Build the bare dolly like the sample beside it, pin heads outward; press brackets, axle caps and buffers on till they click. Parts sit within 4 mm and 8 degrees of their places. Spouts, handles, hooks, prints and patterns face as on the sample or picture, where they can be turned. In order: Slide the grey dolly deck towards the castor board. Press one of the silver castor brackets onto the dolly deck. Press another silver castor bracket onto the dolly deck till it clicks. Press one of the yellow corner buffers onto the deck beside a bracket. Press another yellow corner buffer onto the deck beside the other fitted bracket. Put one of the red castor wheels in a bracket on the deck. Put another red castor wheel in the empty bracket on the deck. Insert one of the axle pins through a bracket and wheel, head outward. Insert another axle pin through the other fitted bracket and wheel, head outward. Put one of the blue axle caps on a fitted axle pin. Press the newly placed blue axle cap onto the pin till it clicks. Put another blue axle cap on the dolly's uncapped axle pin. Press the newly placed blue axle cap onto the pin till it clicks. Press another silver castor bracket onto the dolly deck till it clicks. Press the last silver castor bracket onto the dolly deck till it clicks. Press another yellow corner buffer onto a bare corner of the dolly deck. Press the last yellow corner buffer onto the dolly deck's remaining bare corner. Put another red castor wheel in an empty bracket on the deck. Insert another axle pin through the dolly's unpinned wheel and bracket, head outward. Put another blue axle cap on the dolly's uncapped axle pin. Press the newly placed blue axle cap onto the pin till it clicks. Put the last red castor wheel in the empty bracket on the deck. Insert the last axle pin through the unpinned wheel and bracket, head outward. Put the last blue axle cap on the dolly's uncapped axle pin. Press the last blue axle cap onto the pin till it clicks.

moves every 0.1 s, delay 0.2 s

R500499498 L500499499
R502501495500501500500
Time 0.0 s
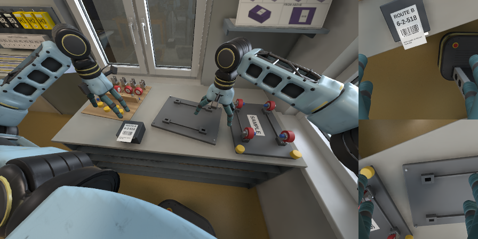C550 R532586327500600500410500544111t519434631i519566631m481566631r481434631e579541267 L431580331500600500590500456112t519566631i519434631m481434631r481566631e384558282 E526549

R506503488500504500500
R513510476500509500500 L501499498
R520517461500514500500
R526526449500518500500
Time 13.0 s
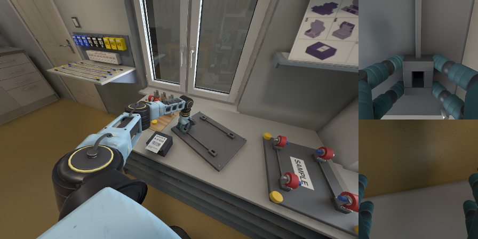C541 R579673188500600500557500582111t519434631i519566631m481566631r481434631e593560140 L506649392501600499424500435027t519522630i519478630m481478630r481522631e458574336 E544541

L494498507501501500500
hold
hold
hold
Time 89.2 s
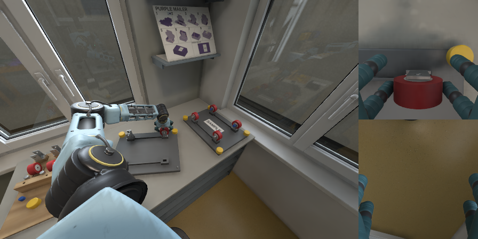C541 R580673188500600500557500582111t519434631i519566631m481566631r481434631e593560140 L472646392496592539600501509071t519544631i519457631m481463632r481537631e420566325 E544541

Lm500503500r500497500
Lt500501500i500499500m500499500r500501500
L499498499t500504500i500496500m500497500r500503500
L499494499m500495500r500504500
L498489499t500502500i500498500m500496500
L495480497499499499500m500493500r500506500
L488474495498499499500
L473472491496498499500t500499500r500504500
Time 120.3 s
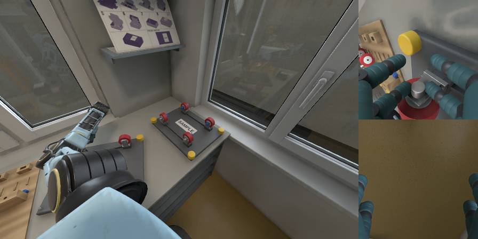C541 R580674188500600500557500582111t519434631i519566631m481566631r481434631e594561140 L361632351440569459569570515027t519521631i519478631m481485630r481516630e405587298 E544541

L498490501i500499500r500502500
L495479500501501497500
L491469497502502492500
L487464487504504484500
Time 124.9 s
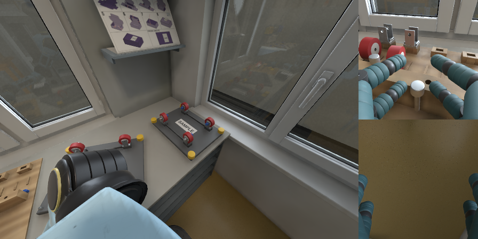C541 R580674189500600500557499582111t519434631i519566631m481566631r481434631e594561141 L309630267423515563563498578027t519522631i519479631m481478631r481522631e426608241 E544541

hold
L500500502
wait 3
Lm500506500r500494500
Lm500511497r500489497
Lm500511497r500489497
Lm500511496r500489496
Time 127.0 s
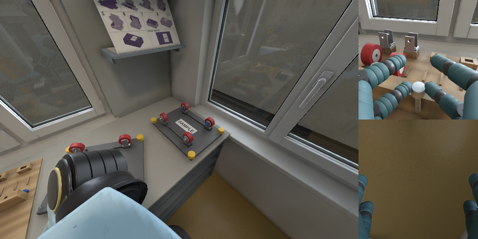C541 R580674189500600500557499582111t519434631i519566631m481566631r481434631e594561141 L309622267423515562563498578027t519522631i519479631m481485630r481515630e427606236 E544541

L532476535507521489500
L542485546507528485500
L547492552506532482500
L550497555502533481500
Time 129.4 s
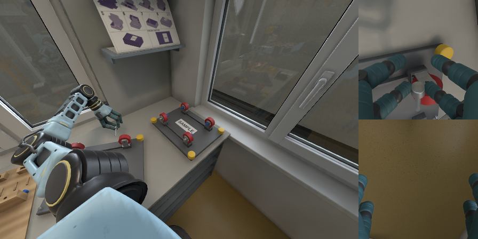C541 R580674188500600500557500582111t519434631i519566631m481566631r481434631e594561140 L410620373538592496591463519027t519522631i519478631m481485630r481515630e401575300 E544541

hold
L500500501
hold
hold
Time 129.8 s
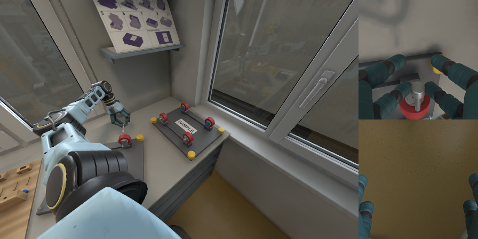C541 R580674188500600500557500582111t519434631i519566631m481566631r481434631e594561140 L415623379529595485594475522027t519522631i519478631m481485630r481515630e406568312 E544541

L500502499
L501506499
L501512498499499499500
L501516498
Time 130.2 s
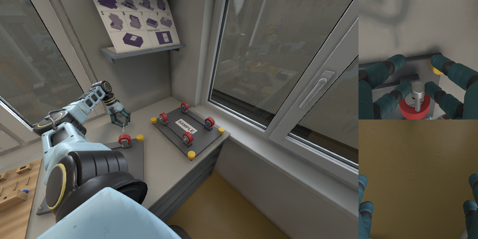C541 R580674188500600500557500582111t519434631i519566631m481566631r481434631e594561140 L415623380529595485594475522027t519522631i519478631m481485630r481515630e406568312 E544541

L501517498498499499500
L501516498
L501510497499500500500
L501505496
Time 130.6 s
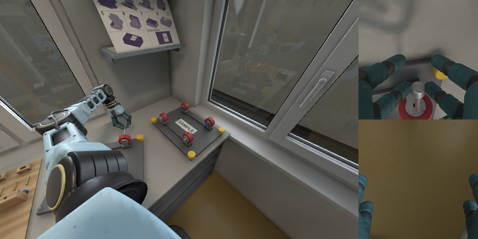C541 R580674188500600500557500582111t519434631i519566631m481566631r481434631e594561140 L415628379530594484594474523027t519522631i519478631m481485630r481515630e407569312 E544541

L502501494
L502500492
L502500489
L502499488
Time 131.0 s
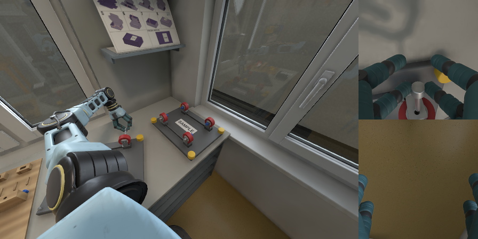C541 R580674188500600500557500582111t519434631i519566631m481566631r481434631e594561140 L416631378530594483594474524027t519522631i519478631m481485630r481515630e407569312 E544541

L503499485
L504499483
L504499481
L504499481
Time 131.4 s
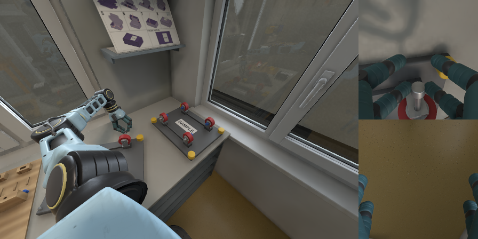C541 R580674188500600500557500582111t519434631i519566631m481566631r481434631e594561140 L417631374530594483594474524027t519522631i519478631m481485630r481515630e403573306 E544541

L504499483
L504499485
L503499489
L502500493
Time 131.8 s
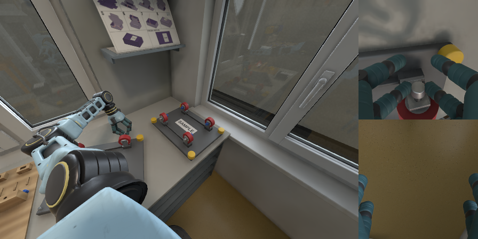C541 R580674188500600500557500582111t519434631i519566631m481566631r481434631e594561140 L418631368530594484594474524027t519522631i519478631m481485630r481515630e401577300 E544541

hold
L500499498
hold
hold
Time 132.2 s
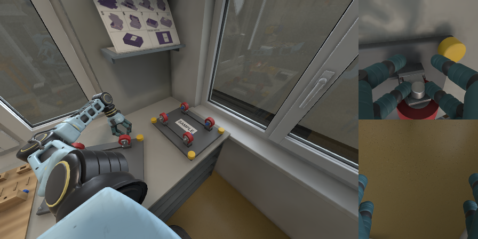C541 R580674188500600500557500582111t519434631i519566631m481566631r481434631e594561140 L419631366530594483594474524027t519522631i519478631m481485630r481515630e400577298 E544541

hold
L500500499m500505498r500495498
Lm500501500r500501500
Lt500502500i500498500m500498500r500502500
L500498499t500505500i500495500m500496500r500504500
L500495499t500507500i500493500m500488500r500511500
L499489500t500505500m500488501r500511501e498495500
L495479497501500500500e496494496
L489471493502499501500
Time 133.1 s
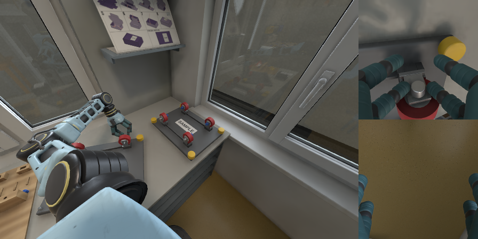C541 R580674188500600500557500582111t519434631i519566631m481566631r481434631e594561140 L419631365530594483594474524036t519526631i519474631m481480630r481520630e400577298 E544541

L477467484505499501500
L464469474507498502500
L452475464509497504500
L445481458510497505500e489506449
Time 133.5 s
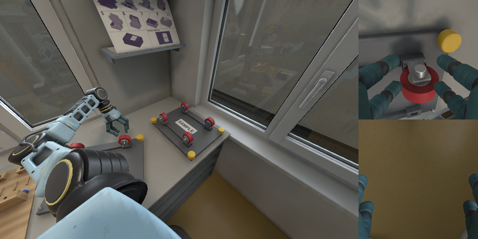C541 R580674188500600500557500582111t519434631i519566631m481566631r481434631e594561140 L415622363530595486594474524041t519529631i519471631m481472631r481528631e398576295 E544541

L441486455509497506500
L439489454508497507500e498509454
L439493454506497508500e502510459
L440498454505497508500e503506462
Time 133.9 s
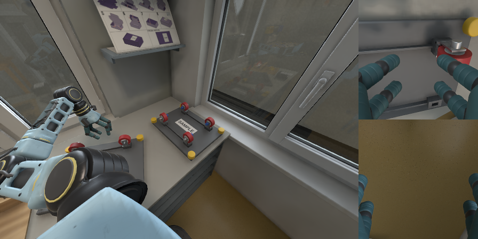C541 R580673189500600500557499582111t519434631i519566631m481566631r481434631e594561141 L394614349524597500594476524041t519529631i519471631m481471631r481528631e395579274 E544541

L441505455503497508500
L441512455502497508500
L441519456501497508500e505506478
L442524457500497508500e506507483
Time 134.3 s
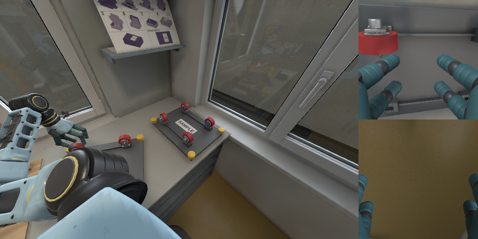C541 R580674189500600500557499582111t519434631i519566631m481566631r481434631e594561141 L375613335517598507595482526041t519529631i519471631m481471631r481528631e395581264 E544541

L443527458498497507500e506510492
L444529458497498507500e503505497
L444529458496498506500e501505505
L445529459495498505500e499500511
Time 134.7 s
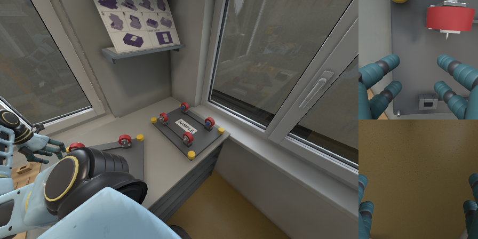C541 R580674189500600500557499582111t519434631i519566631m481566631r481434631e594561141 L355621320508599508595490530041t519529631i519471631m481471631r481528631e397583258 E544541

L449530462495498504500e497499519
L455530467495499504500e496496523
L468526476e497497523
L479519484497500503500e498497517
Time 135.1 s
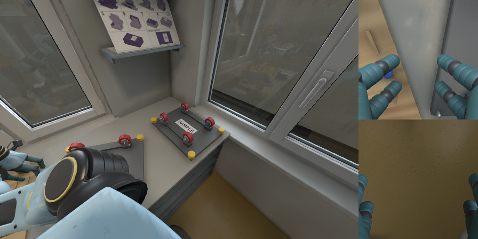C541 R580674189500600500557499582111t519434631i519566631m481566631r481434631e594561141 L335631305503600504595496532042t519529631i519471631m481471631r481528631e397583262 E544541

L490511492
hold
L500501499499500501500
hold
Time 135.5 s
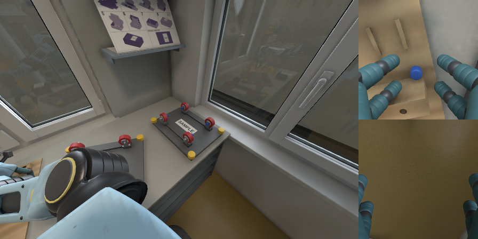C541 R580674189500600500557499582111t519434631i519566631m481566631r481434631e594561141 L326638298501600501594499533042t519529631i519471631m481471631r481528631e396582268 E544541

hold
L500504502
L500509503
L500514503
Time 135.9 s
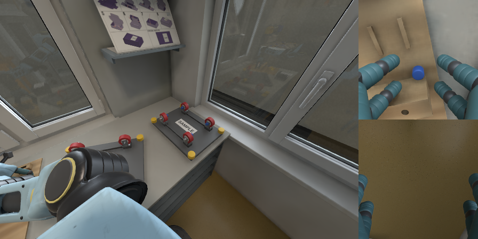C541 R580674189500600500557499582111t519434631i519566631m481566631r481434631e594561141 L326639298500600500594500533042t519529631i519471631m481471631r481528631e396582269 E544541

L500517502
L500514500
L500509500
L500504500
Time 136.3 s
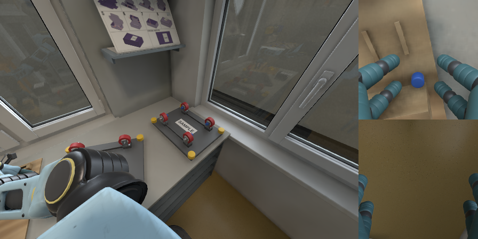C541 R580674189500600500557499582111t519434631i519566631m481566631r481434631e594561141 L325643299500600500594500533042t519529631i519471631m481471631r481528631e396582271 E544541

hold
hold
L501499501
hold
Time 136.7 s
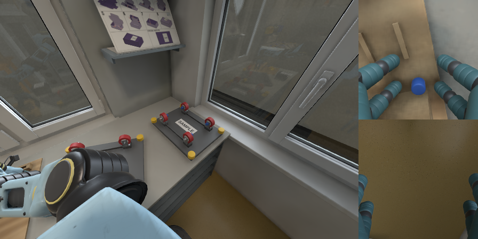C541 R580674189500600500557499582111t519434631i519566631m481566631r481434631e594561141 L325646299500600500594500533042t519529631i519471631m481471631r481528631e396582272 E544541

hold
Lm500508500r500493500
Lr500492499
Lm500511497r500489497
Lm500511497r500489497
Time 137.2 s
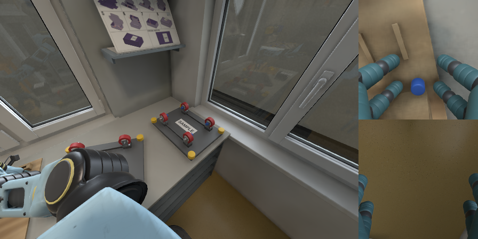C541 R580674189500600500557499582111t519434631i519566631m481566631r481434631e594561141 L325646299500600500594500533042t519529631i519471631m481475631r481525631e396583272 E544541

Lm500511497r500489497
Lm500510496r500490497
Lm500510496r500490496
Lm500510496r500490496
